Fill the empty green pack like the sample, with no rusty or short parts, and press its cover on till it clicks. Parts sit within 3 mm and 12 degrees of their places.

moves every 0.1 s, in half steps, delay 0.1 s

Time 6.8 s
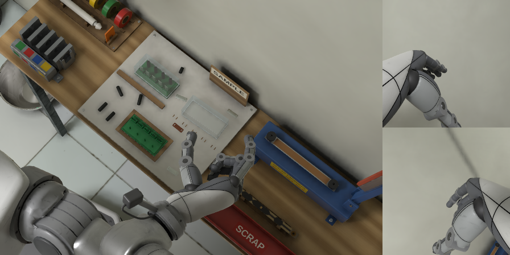C571 R513745334516528595598487487047t511506634i516591633m507547580r489543571e520795245 L421739421596528493483533407103t509510633i525388635m507387635r489387631e324781457

Rt502510491i500491490
R494498497t502510490i500491494
R492496497t502510494i501490498
Rt502510497i501489500
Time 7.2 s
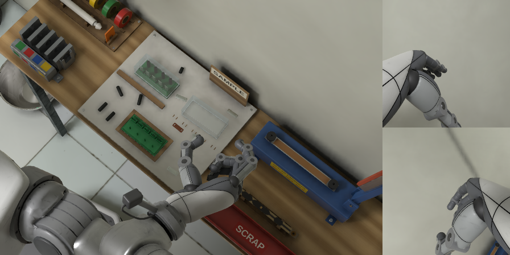C571 R512745333516528595598487487028t514519623i517579624m507547580r489543571e520795245 L421739421596528493483533407103t509510633i525388635m507387635r489387631e324781457

Ri501493500
Rt501505500i501495500
Rt501504500i501496500
Rt501505500
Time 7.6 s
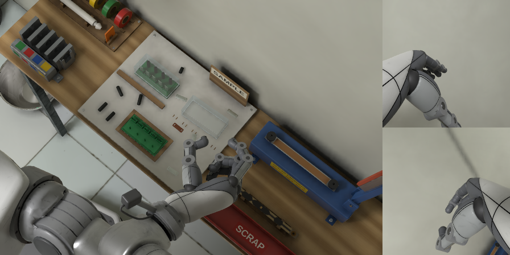C571 R512745333516528595598487487016t516526623i518571624m507547580r489543571e520794245 L421739421596528493483533407103t509510633i525388635m507387635r489387631e324781457

Rt501505500
Rt500502500
Rt500505498i500494497m500500499r500500499
R496502502500498502500t500502500i499500500m500500501r500500501
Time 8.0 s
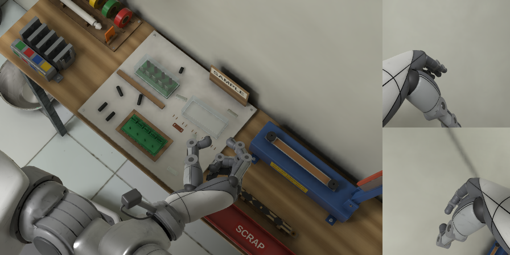C571 R512745333516528595598487487010t516531622i518568624m507547580r489543571e520794245 L421739421596528493483533407103t509510633i525388635m507387635r489387631e324781457

R493508509500494504500
R492514517501490510500m500500501r500500501
R489522525500484516500e493514493
R486532533500480520500e489520489
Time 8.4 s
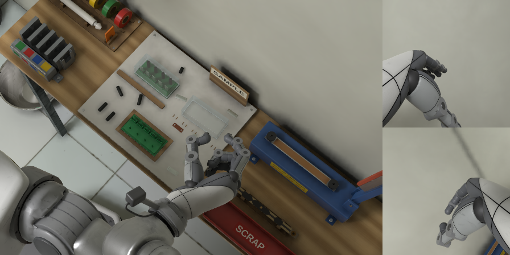C571 R511748337507529595600495495009t517532622i518569624m507547581r489543572e520796245 L421739421596528493483533407103t509510633i525388635m507387635r489387631e324781457

R481538536501476526500e489524491
R477542540504472535500e487530490
R473544541507470545500e485534488
R471544543510468552500e481538488
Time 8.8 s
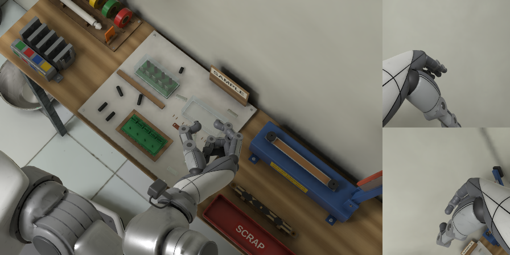C571 R506757346481525595597520514009t517532622i518569624m507547581r489543572e517802243 L421739421596528493483533407103t509510633i525388635m507387635r489387631e324781457

R469542541515468560500e476544485
R469538537518470571500e472546482
R478530532522474581500e468548484
R490522529525478592500e466552484
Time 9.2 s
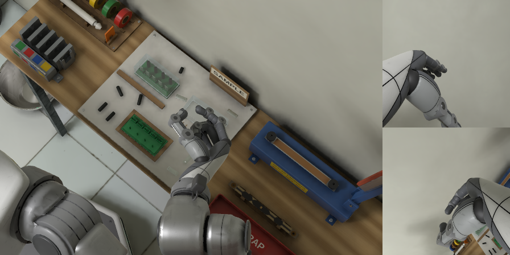C571 R499764355455495589570560539009t517532622i518569624m507547581r489543572e511812240 L421739421596528493483533407103t509510633i525388635m507387635r489387631e324781457

R509520525528484600500e460554483
R534524520531494609500e452556482
R563534514532504617500e444558479
R590556509529512622500e440556481
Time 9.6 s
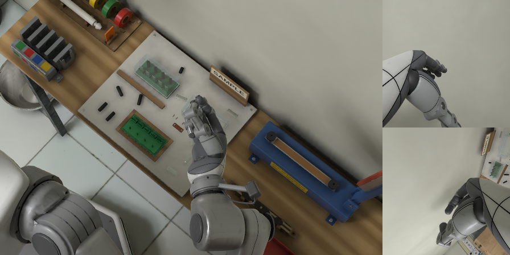C571 R507767360475444579508580559009t517532622i518569624m507547581r489543572e501824236 L421739421596528493483533407103t509510633i525388635m507387635r489387631e324781457

R608590503527522628500e434554480
R622634495522532634500e426552479
R619686484514540637500e422546480
R600738470507548640500
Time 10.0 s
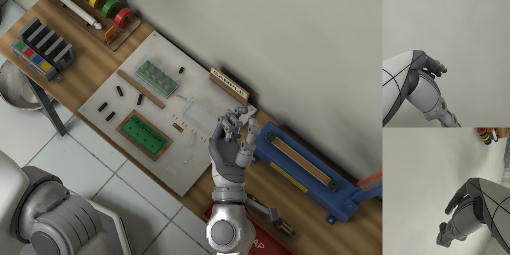C571 R536795358551444565456547576009t517532622i518569624m507547581r489543572e486836232 L421739421596528493483533407103t509510633i525388635m507387635r489387631e324781457

R572784454500556647500
R542794439498562649500e437526490
R520754436499560639500e462522501
R511694447501554623500e493516511
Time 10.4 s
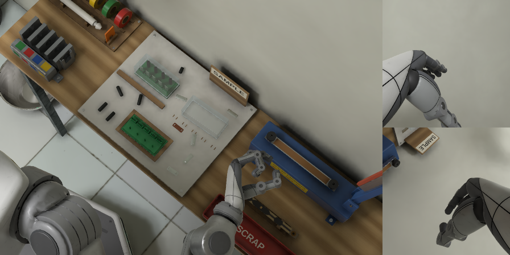C571 R549857346591526531468499595009t517532622i518569624m507547581r489543572e470845231 L421739421596528493483533407103t509510633i525388635m507387635r489387631e324781457

R511630463504546603500e518510516
R509588477507540590500e532510522
R503558488510534582500e535510524
R492538499509530574500e535510526
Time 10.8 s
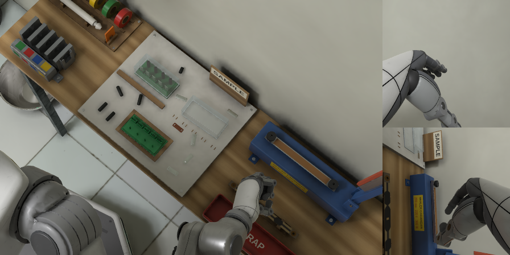C571 R550881340559580511505482598009t517532622i518569624m507547581r489543572e475847235 L421739422596528493483533407103t509510633i525388635m507387635r489387631e324781457

R479526508508524569500e535510526
R470516512508518565500e533508524
R464506516507512561500e531508524
R458496517505508557500e527506523
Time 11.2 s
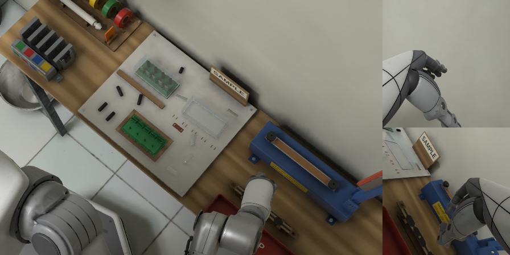C571 R543887342516598511527485595009t517532622i518569624m507547581r489543572e481849240 L421739421596528493483533407103t509510633i525388635m507387635r489387631e324781457

R455490519504506553500e526504521
R455486519502502547500e524504521
R458482515503500541500e522502517
R462478512502498536500e518502514
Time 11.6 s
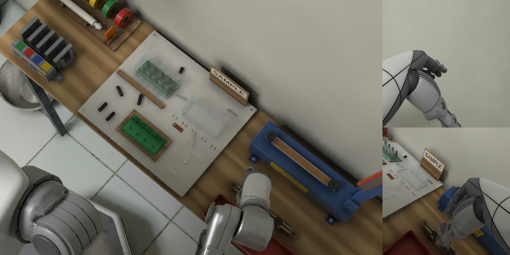C571 R532884346482597513533493594009t517532622i518569624m507547581r489543572e485850244 L421739421596528493483533407103t509510633i525388635m507387635r489387631e324781457

R465480510500498530500e516502514
R471482507501498524500e513502512
R475484505502496518500e511502509
R481488504500496514500e509500507
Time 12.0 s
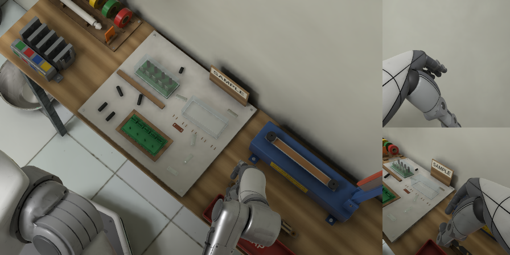C571 R525881348463592513532499595009t517532622i518569624m507547581r489543572e488850246 L421739421596528493483533407103t509510633i525388635m507387635r489387631e324781457

R490492501
hold
hold
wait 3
R500498500
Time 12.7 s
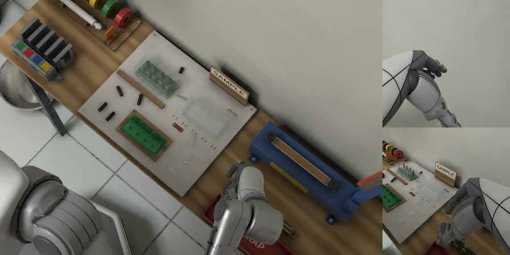C571 R524880349460591513531500595009t517532622i518569624m507547581r489543572e488850247 L421739421596528493483533407103t509510633i525388635m507387635r489387631e324781457

hold
hold
hold
R479510504502504502500
R461522509502508504500
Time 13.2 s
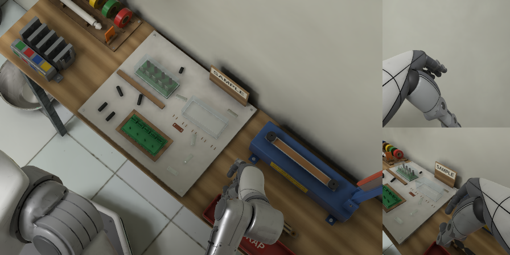C571 R524880349460591513532500595009t517532622i518569624m507547580r489543572e487851247 L421739421596528493483533407103t509510633i525388635m507387635r489387631e324781457

R442536517503516506500
R431546522505524509500
R425552521505526511500e397558516
R427552521505526509500
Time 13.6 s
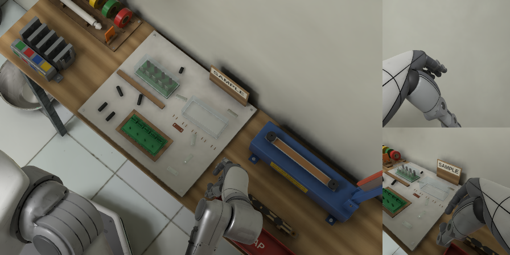C571 R511889353457588521544500590009t517532622i518569624m507547581r489543572e471861248 L421739421596528493483533407103t509510633i525388635m507387635r489387631e324781457

R437548521505522507500
R447544518503516506500
R460538515502508504500
R472532511
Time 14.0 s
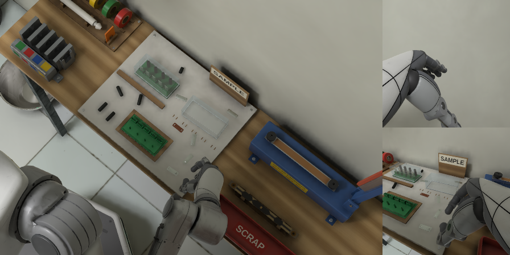C571 R499899358456585530557500582009t517532622i518569624m507547581r489543572e453868253 L421739422596528493483533407103t509510633i525388635m507387635r489387631e324781457

R485518504
hold
R498498498500502500500
hold
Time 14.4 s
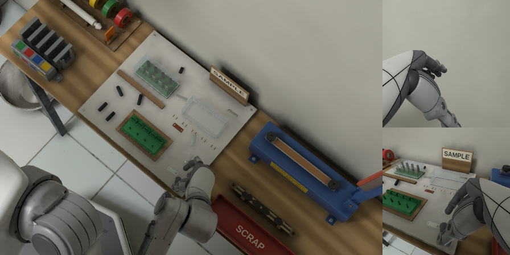C571 R496902359456585530557500582009t517532622i518569624m507547581r489543572e451868254 L421739422596528493483533407103t509510633i525388635m507387635r489387631e324781457

hold
R491512505 L498498498
R482524512500498498500
R480530514
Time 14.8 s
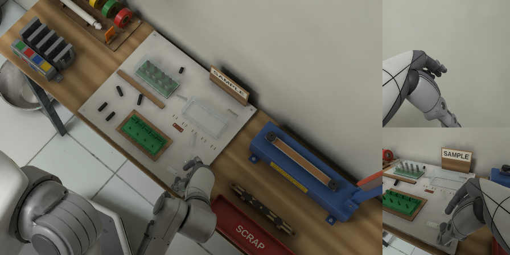C571 R495904360456585530558500582009t517532622i518569624m507547581r489543572e449869255 L421739421596528493483533407103t509510633i525388635m507387635r489387631e324781457

R483528510
R489524505
R496518502
R498508500
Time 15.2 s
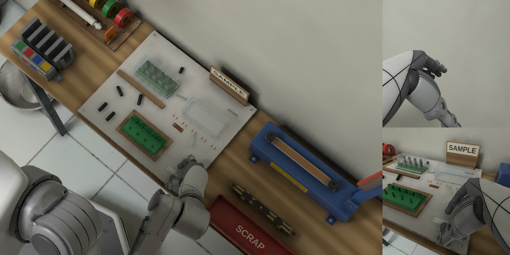C571 R492910363456585530557500582009t517532622i518569624m507547581r489543572e447870257 L421739422596528493483533407103t509510633i525388635m507387635r489387631e324781457

hold
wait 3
R500500498
R500502498
R500502498
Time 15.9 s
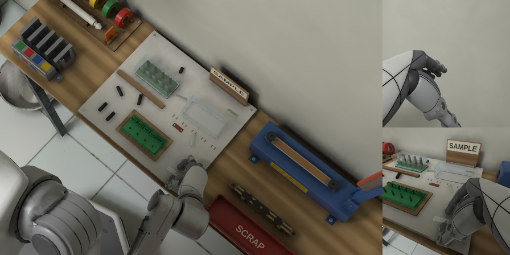C571 R492911363457585530557500582009t517532622i518569624m507547581r489543572e447870257 L421739422596528493483533407103t509510633i525388635m507387635r489387631e324781457

R500502500
R500504500
R498504498
R498502498
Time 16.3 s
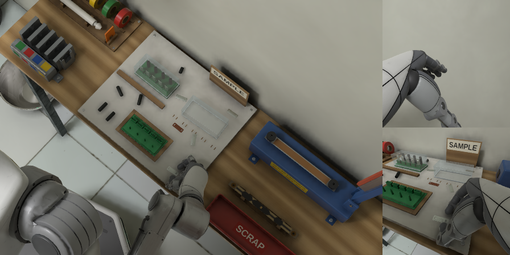C571 R492912363457585530557500582009t517532622i518569624m507547581r489543572e447870257 L421739422596528493483533407103t509510633i525388635m507387635r489387631e324781457

R498504498
hold
R500498498i500499500
hold
hold
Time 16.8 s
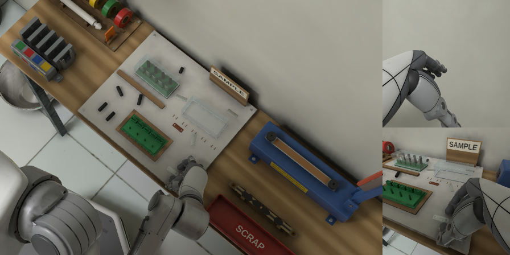C571 R492912363457585530557500582009t517532622i518569624m507547580r489543572e447870257 L421739422596528493483533407103t509510633i525388635m507387635r489387631e324781457

hold
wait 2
R498500498
R498500498502502500500
Rt500502500i500498500
